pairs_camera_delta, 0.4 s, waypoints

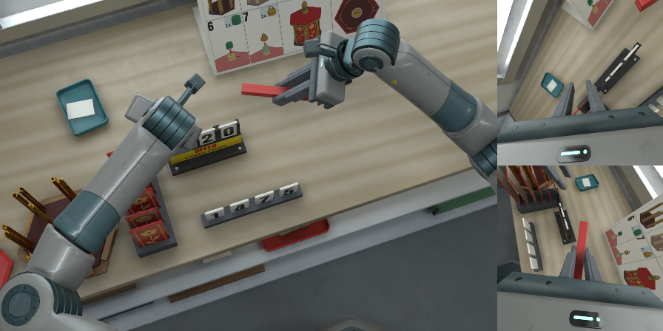R 64 -142 1261, -57 22 80, 10 -94 33, 18. L -175 -88 1253, -19 -9 98, 86 46 21, 30. Camera 2132, 0 -33 -94

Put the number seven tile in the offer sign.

R: position x=+0 y=+0 z=+0 grip=-18 | L: position x=+133 y=+77 z=-22 rotation rx=-5.9 ry=+19.6 rz=+21.6
